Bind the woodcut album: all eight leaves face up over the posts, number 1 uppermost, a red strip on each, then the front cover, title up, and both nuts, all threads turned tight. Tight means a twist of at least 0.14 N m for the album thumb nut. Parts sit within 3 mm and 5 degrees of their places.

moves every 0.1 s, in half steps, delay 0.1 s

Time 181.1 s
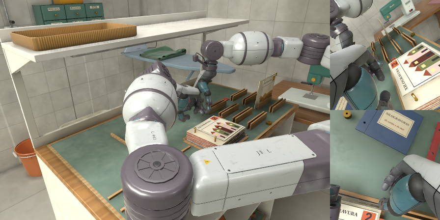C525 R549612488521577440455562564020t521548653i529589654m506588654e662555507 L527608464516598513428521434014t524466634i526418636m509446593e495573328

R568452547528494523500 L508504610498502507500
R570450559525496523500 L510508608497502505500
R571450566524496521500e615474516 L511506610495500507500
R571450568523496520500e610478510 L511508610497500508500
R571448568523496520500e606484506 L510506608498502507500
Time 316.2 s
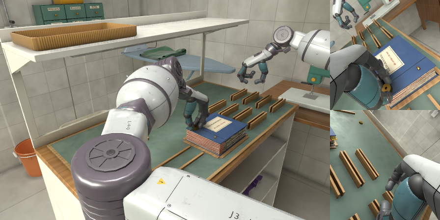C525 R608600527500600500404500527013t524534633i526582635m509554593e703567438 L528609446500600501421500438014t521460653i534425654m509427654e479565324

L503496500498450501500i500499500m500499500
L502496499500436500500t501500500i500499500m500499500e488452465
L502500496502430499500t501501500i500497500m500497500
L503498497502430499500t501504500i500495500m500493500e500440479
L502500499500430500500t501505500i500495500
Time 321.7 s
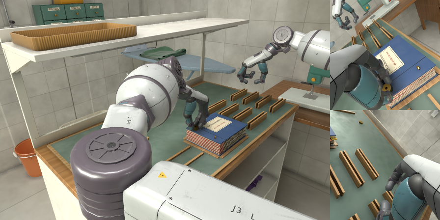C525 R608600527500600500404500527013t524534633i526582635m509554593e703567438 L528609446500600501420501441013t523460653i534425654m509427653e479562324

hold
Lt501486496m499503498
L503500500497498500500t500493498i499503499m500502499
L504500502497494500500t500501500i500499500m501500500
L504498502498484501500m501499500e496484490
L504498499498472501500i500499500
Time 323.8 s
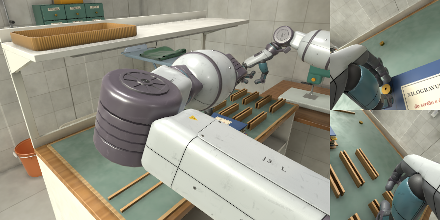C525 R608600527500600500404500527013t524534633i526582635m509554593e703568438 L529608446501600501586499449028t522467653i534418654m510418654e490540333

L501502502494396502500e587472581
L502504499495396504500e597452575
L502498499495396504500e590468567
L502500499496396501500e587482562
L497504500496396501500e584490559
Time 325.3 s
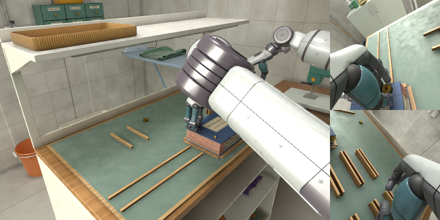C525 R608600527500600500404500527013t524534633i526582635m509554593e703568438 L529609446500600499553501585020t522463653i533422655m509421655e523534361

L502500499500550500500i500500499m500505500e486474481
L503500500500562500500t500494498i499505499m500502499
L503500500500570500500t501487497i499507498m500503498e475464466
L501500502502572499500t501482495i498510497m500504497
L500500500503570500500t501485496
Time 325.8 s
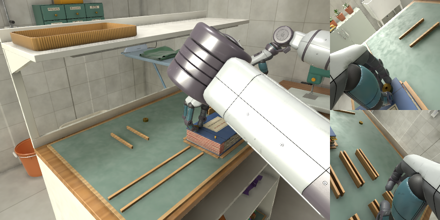C525 R608600527500600500404500527013t524534633i526582635m509554593e703567438 L529609445500600498589501545014t522459653i534423655m509426654e516526353

L500500500503570500500i498511496m499506497e452488454
L500498500502570499500i499511497e440506449
L501498502502570499500
L501498502502570499500m500505498
L501498502502570499500e448500444
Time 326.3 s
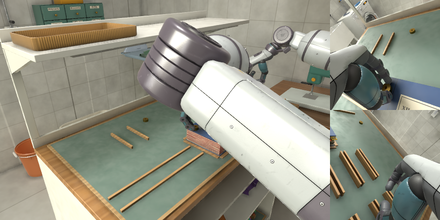C525 R608600527500600500404500527013t524534633i526582635m509554593e703568438 L529609445500600499599500488013t521458652i534424655m508427653e505526343

L501498502502568499500
L501498502502570499500e450508443
L501500502502570499500
L501498502502570499500e453520446
L501498502502570499500t505486496i498508497
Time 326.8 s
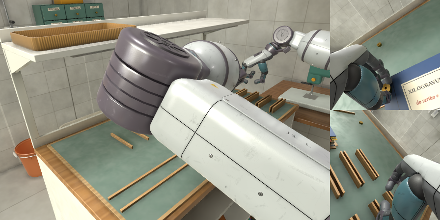C525 R608600527500600500404500527013t524534633i526582635m509554593e703568438 L529609445499600499567500426012t520458652i535425655m508426654e490528326

L503498503502570499500e458530452
L503500503502570496500e464530459
L504500505502570496500
L504500505500568497500
L504500505500566497500t498485495i498510497m501502499
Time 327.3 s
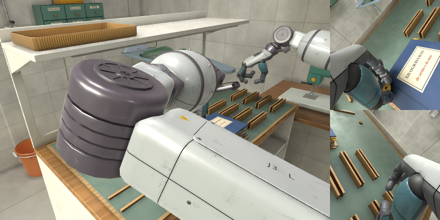C525 R608600527500600500404500527013t524534633i526582635m509554593e703567438 L528609445499600500516500401013t525459653i534424655m508428653e482535317

L504500505500552497500e486534493
L505502503500534497500
L507502502500524497500t495484495m500498501
L507502502499522498500
L507502502499522498500e494538508
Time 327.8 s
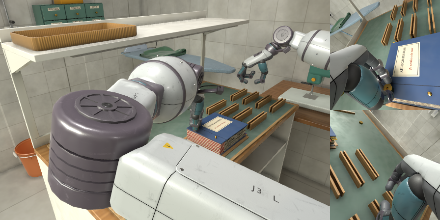C525 R608600527500600500404500527013t524534633i526582635m509554593e703568438 L528609446499600501473500404011t525459653i534423655m508431652e478544315

L501500502500500500500e500500500
Lt498490497i499506498m501498501
Lt501495499i500502500m500501500
Lt502497499
Lt502496499i500501500m500502499
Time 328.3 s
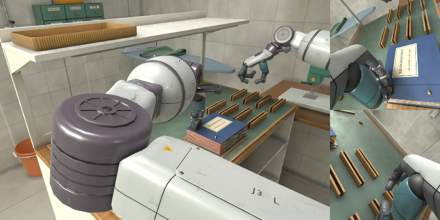C525 R609600527500600500404500527013t524534633i526582635m509554593e703567438 L528608446499600501471501404001t520452651i533431653m509428653e478544315

Lt502495499m500502499
Lt501499500i500499500m500499500
Lt501508501i500492501m500492501
Lt500516502i501486501m501486501
L499506498t500519503i501485502m501486502
L499506498t500520503i500489501
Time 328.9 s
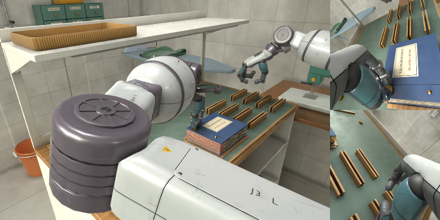C525 R608600527500600500404500527013t524534633i526582635m509554593e703567438 L528608446499600501470501404009t522453650i533424654m509423653e478544315

Li500495500
Lt500503500m500499500
Lt500499500
Lt500496500m500502500
L500502500500496500500t500495500i500504500m500503500
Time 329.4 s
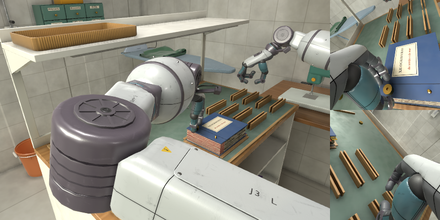C525 R608600527500600500404500527013t524534633i526582635m509554593e703567438 L528608446499600501471500404036t521471653i534414654m509414655e478544315

L502506499499492498500i500501500m500502499
L502504499499482498500t500499500i500499500m500501500
L501500502500470500500t500499500i500501500m500501500
L501498502500456500500t500496499m500502500
L503500497498442501500t499500500i500499500m500501500e509488511
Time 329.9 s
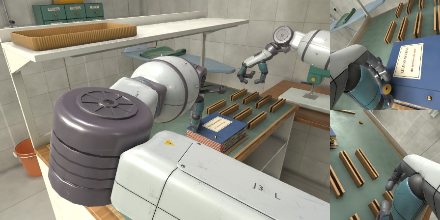C525 R608600527500600500404500527013t524534633i526582635m509554593e703567438 L528609446500600500488500401030t522467653i534415654m509417655e479541315

L500500497498432501500t499500500i500501500e506512519
L499504498501422502500t500501500i500501500
L498502501501422502500
L503500500500450503500
L503500500500480503500
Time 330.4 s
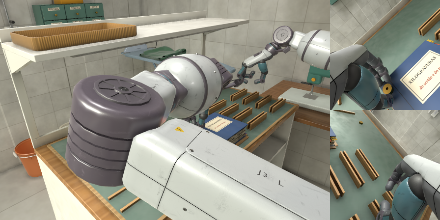C525 R608600527500600500404500527013t524534633i526582635m509554593e703568438 L528609445500600500551500414028t521466653i534417654m509418654e483539322

hold
hold
hold
hold
hold
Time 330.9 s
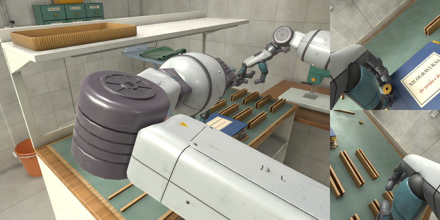C525 R608600527500600500404500527013t524534633i526582635m509554593e703568438 L528609445499600500552500415028t521466653i534417654m509418654e484539323

L502502499
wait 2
Lt500501501
hold
Lt500498500i500503500m500504500
L503506500t500496500i500504500m500505500
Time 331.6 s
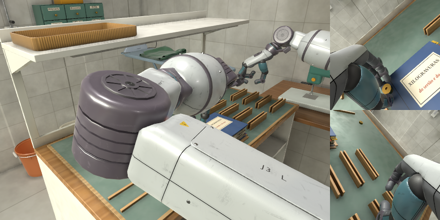C525 R608600527500600500404500527013t524534633i526582635m509554593e703568438 L528609445499600500552500415027t521466653i534417654m509418654e484539323

Lt500495500i500504500m500505500
L501506502498502501500i500504500m500505500
Lt501495500i500504500m500505500
Lt501495500i500502500m500505500
L498506501500502500500t501494500i500499500m500500499
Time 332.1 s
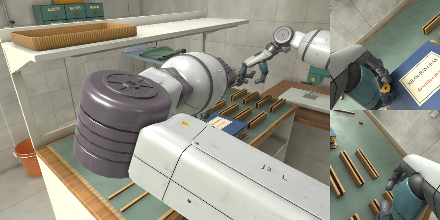C525 R608600527500600500404500527013t524534633i526582635m509554593e703568438 L529609445499600499552500414018t521462654i534423655m509425655e484539323

L500506500500504500500t501493499m500499499
L500506500500508500500t501497499i500501500m500502499
L498506501501514502500t501485495i499508498m499510497
L497506503503518500500t503473491i498515496m499516494
L498506501502520499500t504464485i497518494m498519491
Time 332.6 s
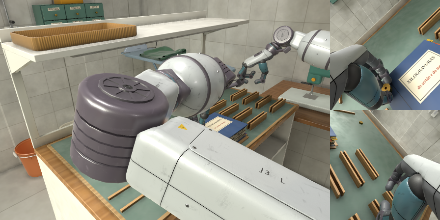C525 R608600527500600500404500527013t524534633i526582635m509554593e703568438 L529609445499600499545500411014t522459653i534424654m509426654e483539322

L498506501500520500500i497516494e492504488
L498506501500520500500t502465485
L498504501500520500500i497516494m500517492
L498504501500520500500
L500504503502520499500
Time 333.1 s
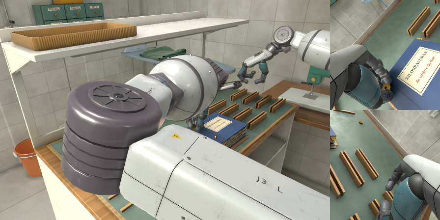C525 R608600527500600500404500527013t524534633i526582635m509554593e703568438 L528609445499600499527499404011t525458653i534424654m508428654e480542318

L503504503502520499500
L503504503500520500500t497466485i497518493m499515492
L503504503500520500500
L503504503502520499500e496506495
L503504503502520499500t494466485m499514493
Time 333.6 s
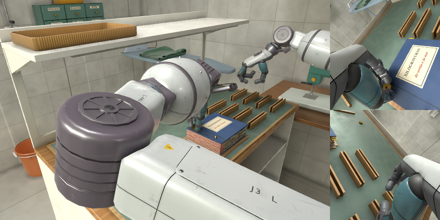C525 R608600527500600500404500527013t524534633i526582635m509554593e703568438 L528609445499600499512499401011t527458653i534424654m508429654e479544317

L503504503500520500500
L504504505500522500500
L503504503500522500500
L503504503502520499500t493466485
L503504503502520499500
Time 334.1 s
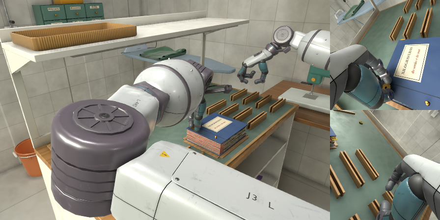C525 R608600527500600500404500527013t524534633i526582635m509554593e703568438 L528609445499600500493500400010t527457653i534424654m507430654e477547315

L503504503500522500500t491466485
L503504503500518500500
hold
Lt488467485m501511494
L504504502500504500500
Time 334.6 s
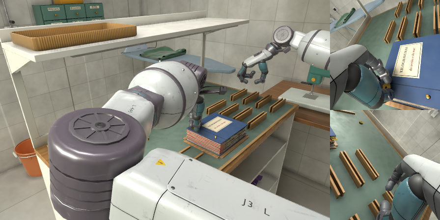C525 R608600527500600500404500527013t524534633i526582635m509554593e703568438 L528609445499600500484500401010t528457653i534423655m507431653e477549315

hold
L501500502500500500500t487467485
hold
Lt485467485
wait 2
Lt491470487i498517494m500510495
Lt494486496i499508498m500505498
L501500502t499500500i499500500m500499500
Lt499501500i499499500
Li500499500m500499500
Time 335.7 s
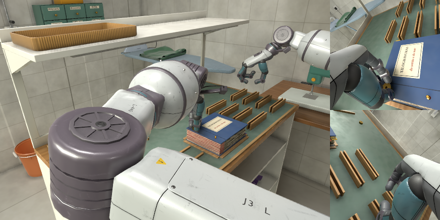C525 R608600527500600500404500527013t524534633i526582635m509554593e703568438 L528609445499600500485500401012t528458653i534422655m507430654e477548315

Lt498500500i500499500m500499500
Lt498501500i500498500m500497500
Lt497506499i500494499m500492500
Lt494511499i500490499m501484500
Lt493512499m502482500
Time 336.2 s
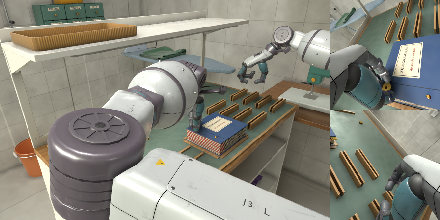C525 R608600527500600500404500527013t524534633i526582635m509554593e703568438 L528609445499600500484500401021t527463653i534417654m507425654e477549315

Lt495506500i500497500m502490500
Li500501501m501498501
Lt500499501i500503501m500503501
hold
Li500502500
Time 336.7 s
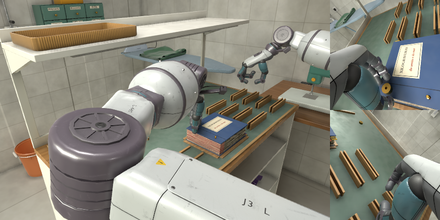C525 R608600527500600500404500527013t524534633i526582635m509554593e703568438 L528609445499600500484500401037t521471653i534413655m509413655e477549315

Lt500499500
L500500500
Li500501500
Li500501499
hold
hold
Li500499501
Li500499501
hold
hold
L497500500
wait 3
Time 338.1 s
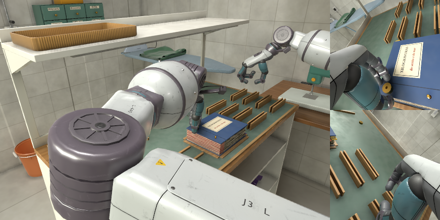C525 R608600527500600500404500527013t524534633i526582635m509554593e703568438 L528609445499600500484500401035t522470653i534414655m509414655e477549315

L501494502i500501500
L501486502
L497478503
L489474509500498500500
L476478524500496500500
L460488540500494500500e510500521
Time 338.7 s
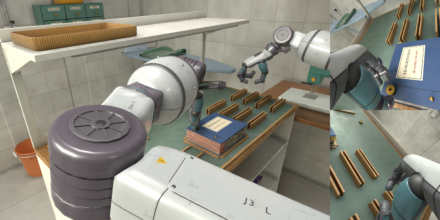C525 R608600527500600500404500527013t524534633i526582635m509554593e703568438 L526604447499600500484500401035t522470653i534415655m509414655e477548316

L441506557500494500500e515506532
L430520569500492500500e518516542
L426530573500490500500e520524547
L424526574501490502500e525526553
L424530574501490502500e529530554
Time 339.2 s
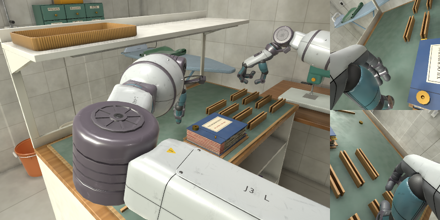C525 R608600527500600500404500527013t524534633i526582635m509554593e703568438 L512607461500600499490499400035t522470653i534415655m509414655e481551324

L424528574501490502500e534532560
L423522576501490502500e542530567
L423518576501490502500e552528572
L427510574503490503500
L433508569503490503500
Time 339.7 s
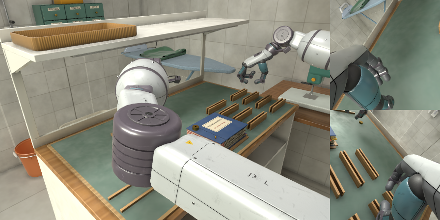C525 R608600527500600500404500527013t524534633i526582635m509554593e703568438 L490613483501600499500499400035t522470653i534415655m509414655e495560346

L447508555503492503500
L462516536
L479516521
L491514508501498502500
hold
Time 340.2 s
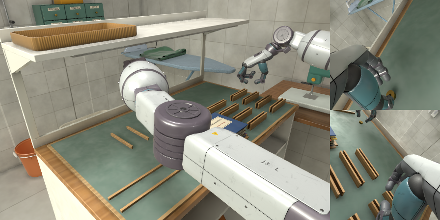C525 R608600527500600500404500527013t524534633i526582635m509554593e703568438 L479616493500600500504500400035t522470653i534415655m509414655e508566359

L497502500
hold
L501500502
hold
hold
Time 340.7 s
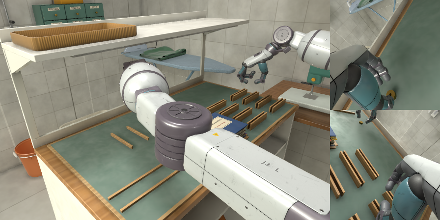C525 R608600527500600500404500527013t524534633i526582635m509554593e703568438 L479617493500600500505500400035t522470653i534415655m509414655e508566358

L499502498
L499506496
L498512494501498502500
L496516495
L497516497500498500500
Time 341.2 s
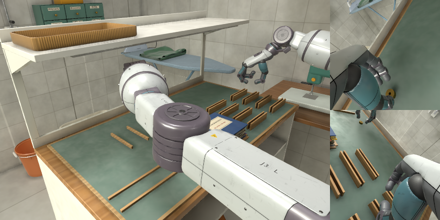C525 R608600527500600500404500527013t524534633i526582635m509554593e703568438 L479619493499600500506500400035t522470653i534415655m509414655e505567356

L499516498
L500516500
L499514498
L500510500
L500506500
